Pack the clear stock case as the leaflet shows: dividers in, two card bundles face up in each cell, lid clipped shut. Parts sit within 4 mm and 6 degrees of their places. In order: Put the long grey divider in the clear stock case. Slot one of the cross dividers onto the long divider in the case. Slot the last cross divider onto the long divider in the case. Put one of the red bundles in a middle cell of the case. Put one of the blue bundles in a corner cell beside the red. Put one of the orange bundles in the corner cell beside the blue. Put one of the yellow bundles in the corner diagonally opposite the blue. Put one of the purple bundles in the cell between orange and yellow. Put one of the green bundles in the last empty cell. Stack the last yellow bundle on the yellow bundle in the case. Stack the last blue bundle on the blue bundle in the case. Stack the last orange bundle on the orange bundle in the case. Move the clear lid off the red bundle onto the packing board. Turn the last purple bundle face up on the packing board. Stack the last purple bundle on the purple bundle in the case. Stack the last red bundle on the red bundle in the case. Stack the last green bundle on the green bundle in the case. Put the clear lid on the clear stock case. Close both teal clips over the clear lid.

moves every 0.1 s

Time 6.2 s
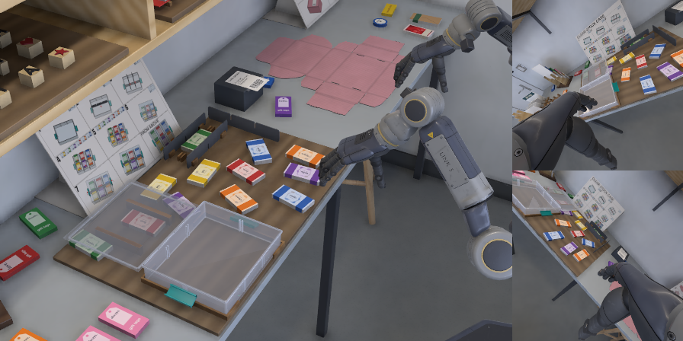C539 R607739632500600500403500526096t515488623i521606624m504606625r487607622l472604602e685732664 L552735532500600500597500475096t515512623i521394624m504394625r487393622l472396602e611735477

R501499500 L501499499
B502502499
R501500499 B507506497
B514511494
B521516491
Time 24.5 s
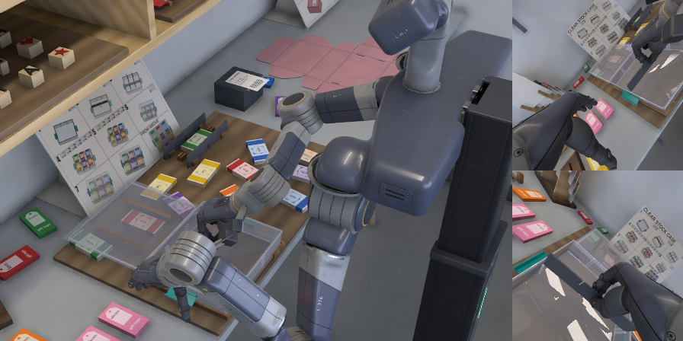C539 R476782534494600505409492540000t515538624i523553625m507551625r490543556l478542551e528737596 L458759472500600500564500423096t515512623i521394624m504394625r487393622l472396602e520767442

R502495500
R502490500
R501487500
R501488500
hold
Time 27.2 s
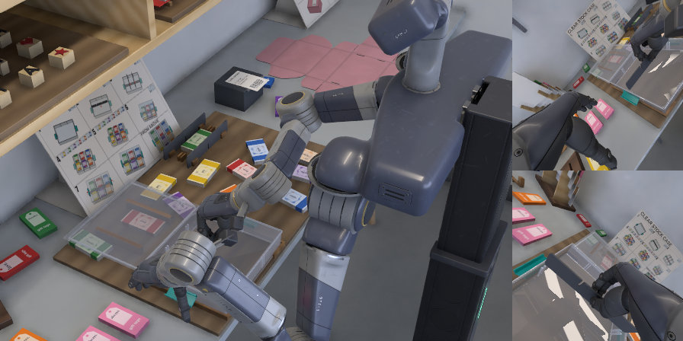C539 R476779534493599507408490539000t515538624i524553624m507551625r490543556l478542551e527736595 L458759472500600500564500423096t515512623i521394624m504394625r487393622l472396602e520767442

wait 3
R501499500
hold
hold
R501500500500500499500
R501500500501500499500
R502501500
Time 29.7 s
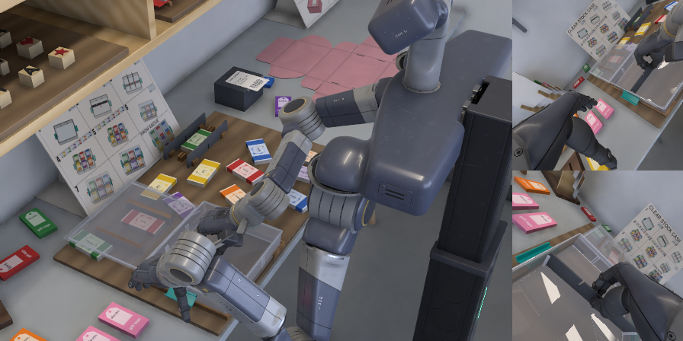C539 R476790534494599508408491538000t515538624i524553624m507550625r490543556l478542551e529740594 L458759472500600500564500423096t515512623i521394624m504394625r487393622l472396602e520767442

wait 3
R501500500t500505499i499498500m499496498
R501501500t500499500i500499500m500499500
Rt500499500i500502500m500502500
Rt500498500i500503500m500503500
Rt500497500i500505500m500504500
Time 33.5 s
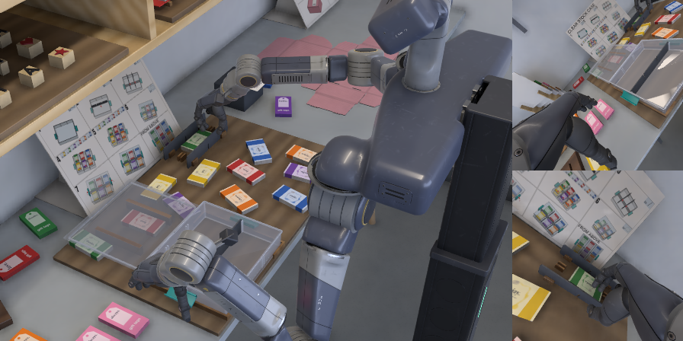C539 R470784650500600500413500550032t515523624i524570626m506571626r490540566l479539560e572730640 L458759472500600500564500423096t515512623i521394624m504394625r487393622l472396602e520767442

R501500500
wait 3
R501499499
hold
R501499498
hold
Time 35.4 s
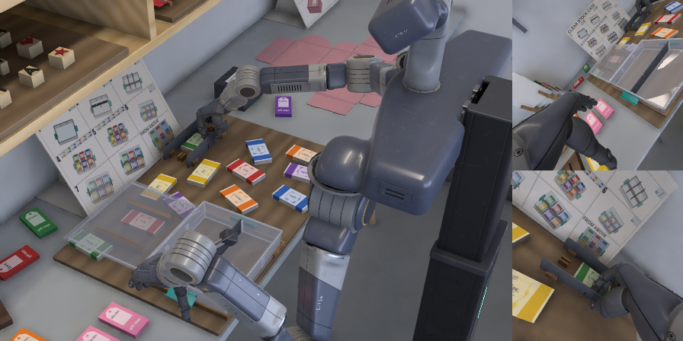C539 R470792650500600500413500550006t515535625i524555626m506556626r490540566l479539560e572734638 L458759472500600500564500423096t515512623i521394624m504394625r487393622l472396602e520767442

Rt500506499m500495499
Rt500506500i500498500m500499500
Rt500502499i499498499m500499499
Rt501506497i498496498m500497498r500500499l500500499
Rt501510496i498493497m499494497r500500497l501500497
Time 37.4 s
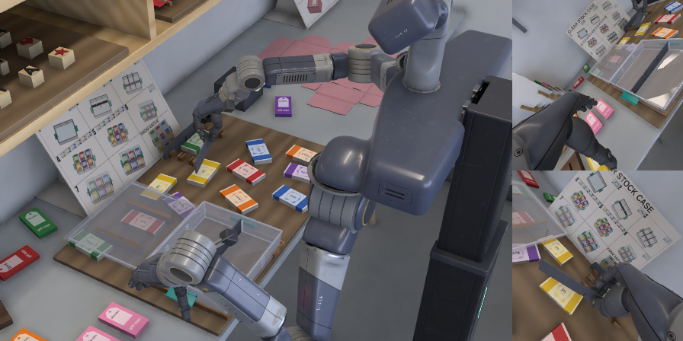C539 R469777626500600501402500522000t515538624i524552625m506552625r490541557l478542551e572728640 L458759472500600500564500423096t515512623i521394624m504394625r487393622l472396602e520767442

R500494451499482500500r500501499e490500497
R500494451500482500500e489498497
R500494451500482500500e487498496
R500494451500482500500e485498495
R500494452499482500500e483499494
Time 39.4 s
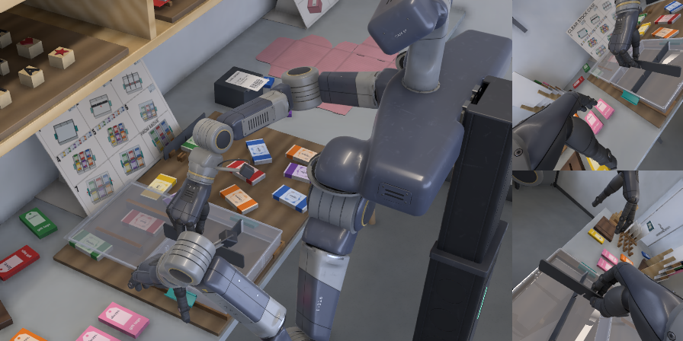C539 R467775527501600500450501414000t515539624i524552625m506552625r490542556l478542551e530726608 L458759472500600500564500423096t515512623i521394624m504394625r487393622l472396602e520767442

R502507499500499501500
hold
hold
hold
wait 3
Rt500510497r499501500
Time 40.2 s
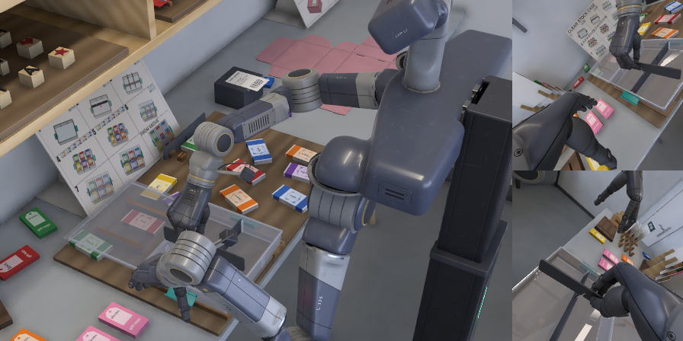C539 R467776527500600500450500413000t515539624i524552625m506552625r490542556l478542551e530727608 L458759472500600500564500423096t515512623i521394624m504394625r487393622l472396602e521767442

hold
hold
hold
R502500500499501501500
R502503500499502502500
R502506501500502502500
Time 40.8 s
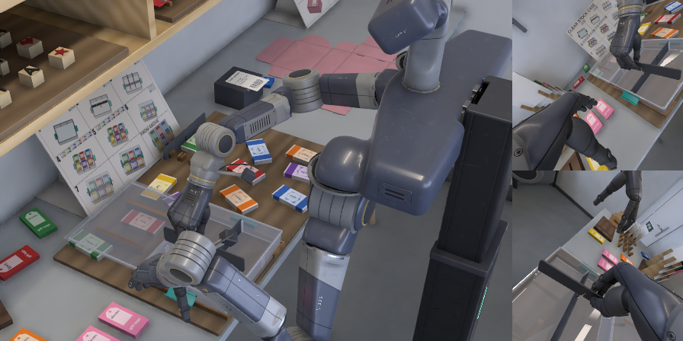C539 R467777527498600499449499414000t514539624i524552625m506552625r489543556l478542551e531728609 L458759472500600500564500423096t515512623i521394624m504394625r487393622l472396602e521767442

R502506501
R501504500
hold
hold
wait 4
R502500501499500499500
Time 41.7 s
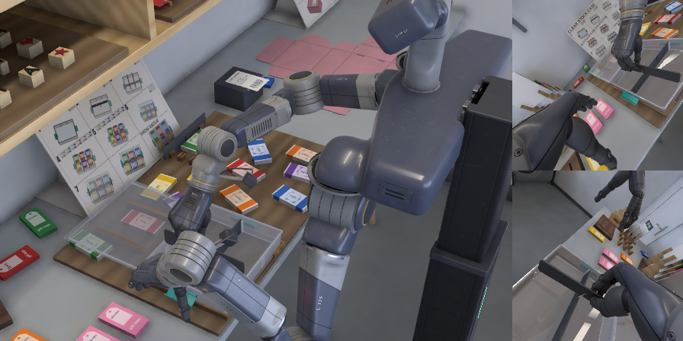C539 R467779527498600500448499415000t514539624i524552625m506552625r489543556l478542551e531729609 L458759472500600500564500423096t515512623i521394624m504394625r487393622l472396602e521767442

R502500500499500498500
R501500500499500498500
R501499500
hold
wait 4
R502500500
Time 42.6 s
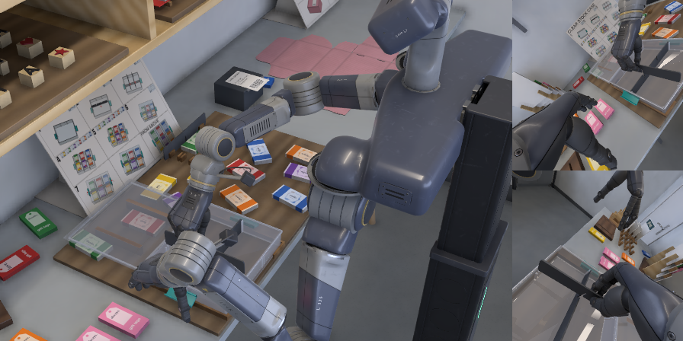C539 R467779527500600498448499415000t514539624i524552625m506552625r489543556l478542551e531730608 L458759472500600500564500423096t515512623i521394624m504394625r487393622l472396602e521767442

R502501500
R501502500
R501503501
R502504500
R502504500
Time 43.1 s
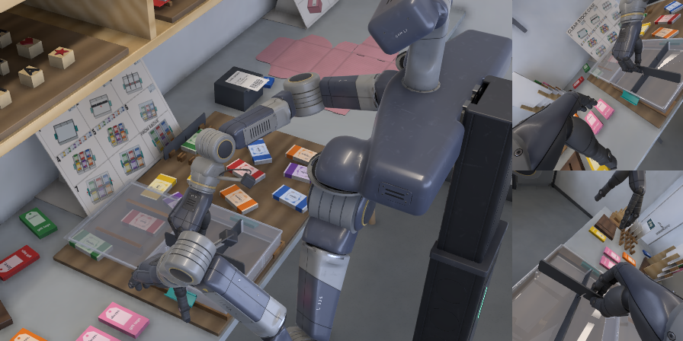C539 R467780527500600498448499415000t514539624i524552625m506552625r489543556l478542551e531731608 L458759472500600500564500423096t515512623i521394624m504394625r487393622l472396602e521767442

R501505500
R501505501
R502503500
hold
hold
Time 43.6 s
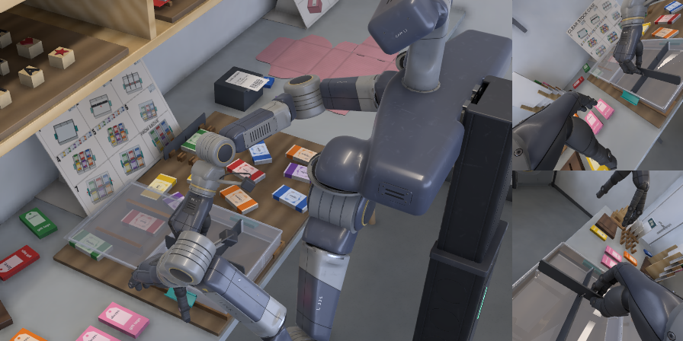C539 R467783527500600498448499415000t514539624i524552625m506552625r489543556l478542551e532732608 L458759472500600500564500423096t515512623i521394624m504394625r487393622l472396602e521767442

hold
R501499501
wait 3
R502506500
R502512500501501501500e500502499
R502514500
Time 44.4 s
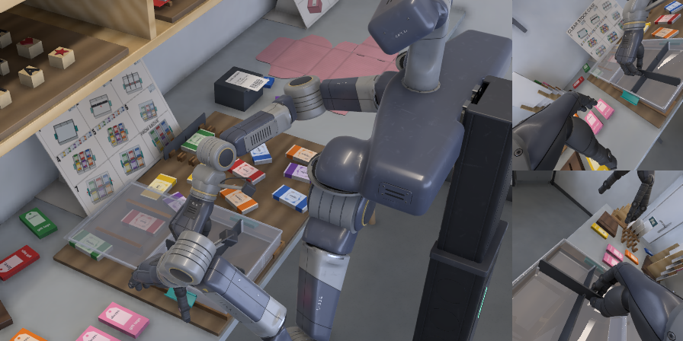C539 R467786527500600499447499415000t514539624i524552625m506553625r489543556l478542551e532733608 L458759472500600500564500423096t515512623i521394624m504394625r487393622l472396602e521767442

R501513500
R501511500
R501507500
hold
hold
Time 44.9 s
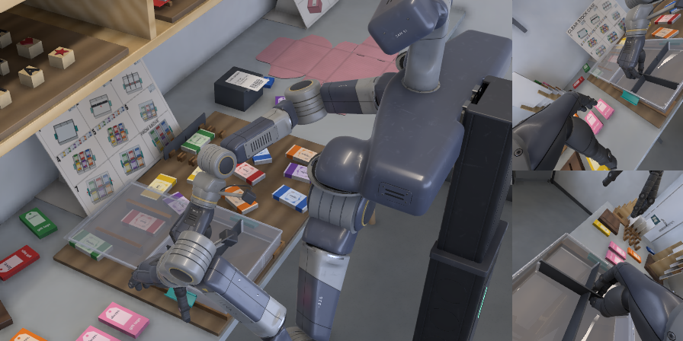C539 R467791527499600499447499415000t514538624i524552625m506553625r489543556l478542551e532735607 L458759472500600500564500423096t515512623i521394624m504394625r487393622l472396602e520767442

hold
R502500501t501505498i499497499m500497499
Rt501500500i500499500m500499500
R501500500t500498500i500502500m500502500
R501500500t500497500i500503500m500503500
Rt500497500i500504500m500504500
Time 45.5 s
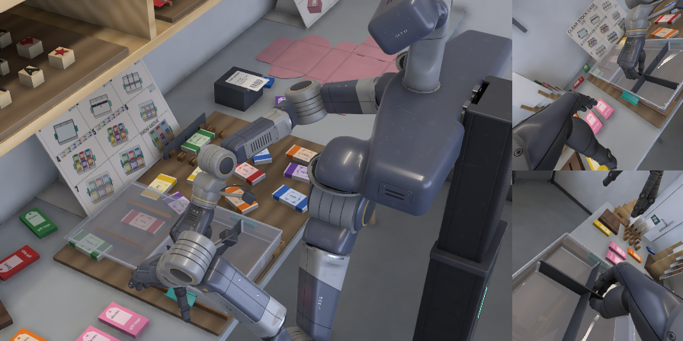C539 R467791527499600499447499415004t514536624i524554625m506555625r489543556l478542551e532735607 L458759472500600500564500423096t515512623i521394624m504394625r487393622l472396602e520767442

Rt500495500i500508500m500507500r500499502l500499501
Rt500497500r500500504l501497503
Rr500499504l500499504
R502498500t501498500i500503500m501503500r500498507l500499503
R502488500t501491500i500509500m501509500l500501504
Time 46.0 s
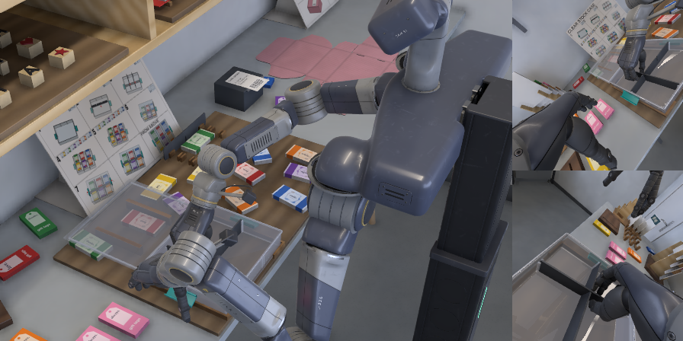C539 R467790527500600499447499415015t515532624i524562625m506562625r490541562l478540555e532735607 L458759472500600500564500423096t515512623i521394624m504394625r487393622l472396602e520767442

R501477502i500509500l501499504
R499473516500505500500t500493500i500508500m500507500r500500502l501499504
R498475534500511500500i500503500e509486524
R496482547500515500500e516489529
R496492553500517500500e521496528
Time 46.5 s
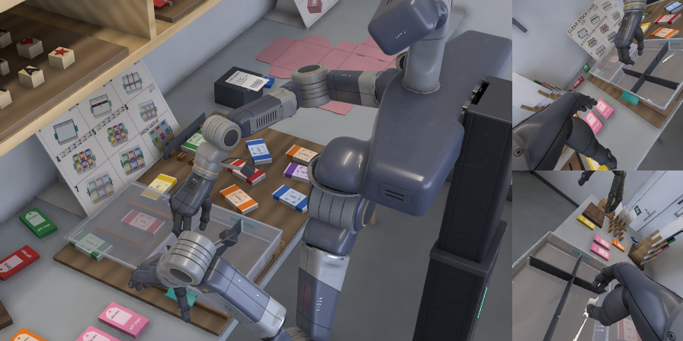C539 R466779542499600499433499426032t515523624i524571625m506570625r490540566l479539559e536729616 L458759472500600500564500423096t515512623i521394624m504394625r487393622l472396602e520767442

R496498554500518500500e523500525
R495500554500518500500e522500522
R495499554500518500500e521498520
R495499554500518500500
R495500554500518500500
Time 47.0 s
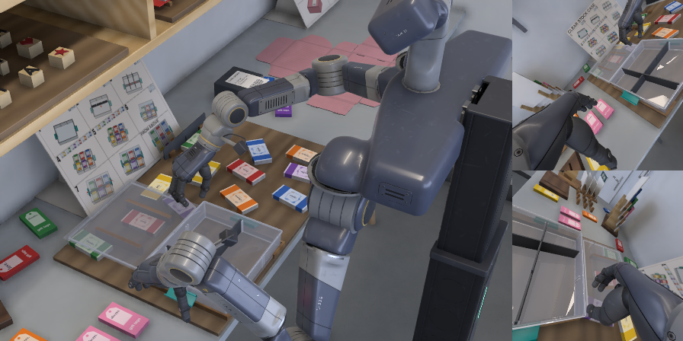C539 R462779572499600499412499453032t515523624i524571625m506571625r490540566l479539559e549729629 L458759472500600500564500423096t515512623i521394624m504394625r487393622l472396602e520767442

R496500555501518499500
R496500555501518499500e516497511
R495500554500518500500e514496510
R495500554500518500500e512497508
R495500554501518500500e510498506
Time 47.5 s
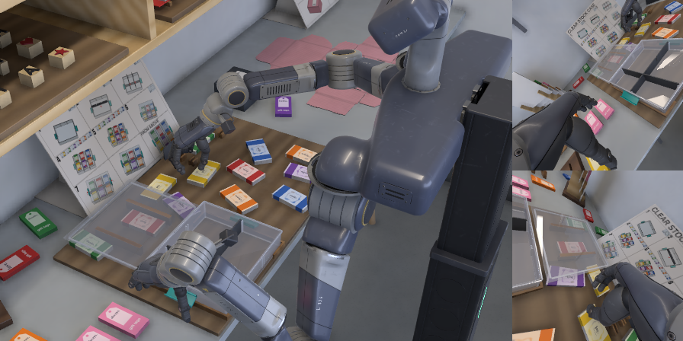C539 R459779602500600500401500486032t515523624i524571625m506571625r490540566l479539559e558728635 L458759472500600500564500423096t515512623i521394624m504394625r487393622l472396602e520767442

R495499554501518500500e507496505
R495500554500518500500e505496504
R495500554500518500500
R496499554501518500500
R496499554501518500500
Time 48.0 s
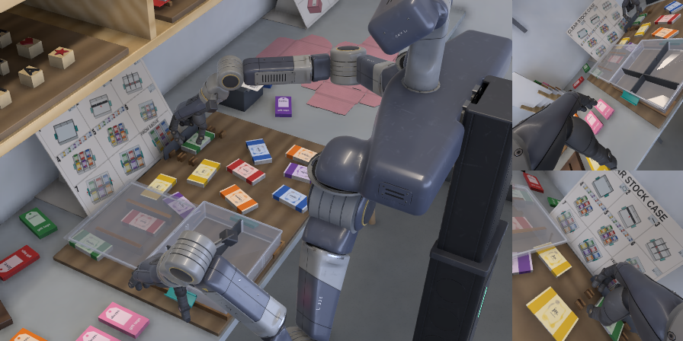C539 R456779633500600500402500520032t515523624i524571625m506571625r490540566l479539559e560727636 L458759472500600500564500423096t515512623i521394624m504394625r487393622l472396602e520767442

R495501554501518500500
R495504553501518501500e489493497
R495506550501517501500
R497509538500513500500
R499511523500508500500
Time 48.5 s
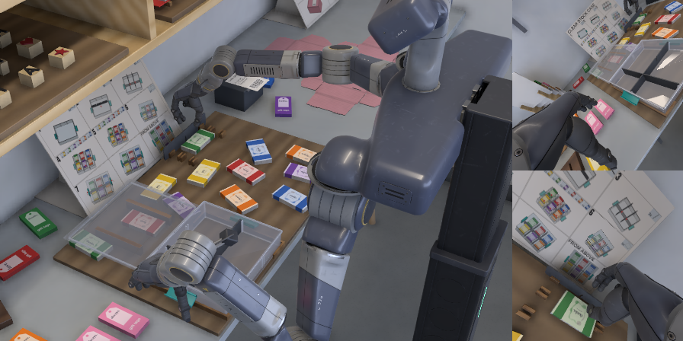C539 R454783658501600499412501548032t515523624i524571625m506571625r490540566l479539559e555725634 L458759472500600500564500423096t515512623i521394624m504394625r487393622l472396602e520767442

R500508511501504500500
hold
hold
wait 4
R501500499
hold
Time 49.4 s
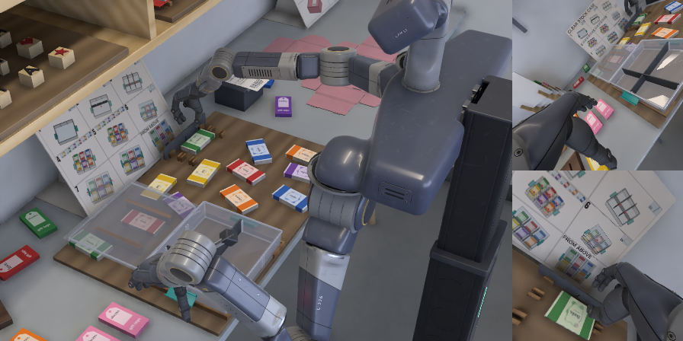C539 R454784660501600500413500550032t515523624i524571625m506571625r490540566l479539559e554725633 L458759472500600500564500423096t515512623i521394624m504394625r487393622l472396602e520767442

hold
hold
R501507499t500506500i500495500m500495500
R500514499
R500515499i500495500m500495500
R501511499t500504500i500495500m500495500
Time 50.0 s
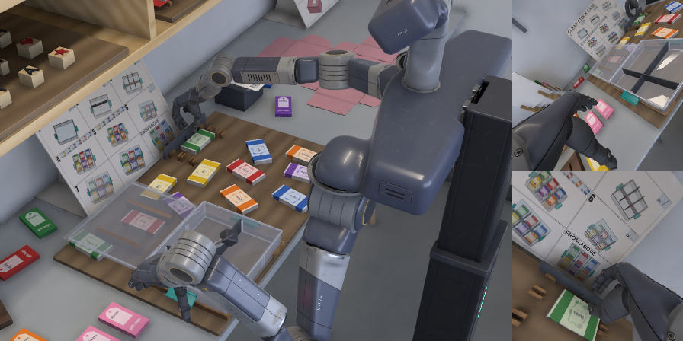C539 R453789659501600500413501550022t515529624i524566625m506566625r490540566l479539559e553728632 L458759472500600500564500423096t515512623i521394624m504394625r487393622l472396602e520767442

R502507500t500504500i500495500m500495500
R502503500i500495500m500495500
R501501499t500504500i500495500m500494500
Rt500504500i500495500m500494500
Rt500504500i500494500m500494500
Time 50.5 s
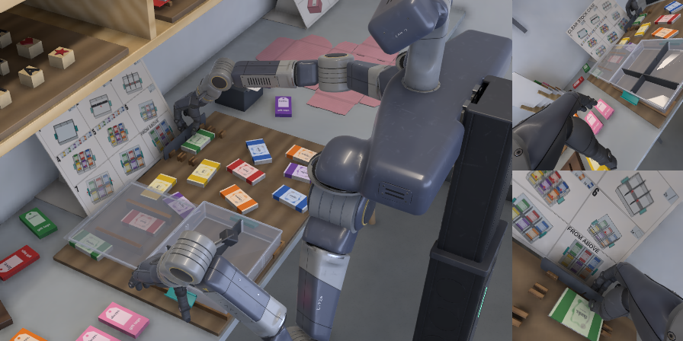C539 R453792659501600500413500550009t515534624i524559626m506558626r490540566l479539559e553729631 L458759472500600500564500423096t515512623i521394624m504394625r487393622l472396602e520767442

Rt500504500i500494500m500494500
Rt500504500i500494500m500495500
Rt500505500i499495500m500498500
Rt500502500i499498499m500498499
Rt500505498i499497498m500496498
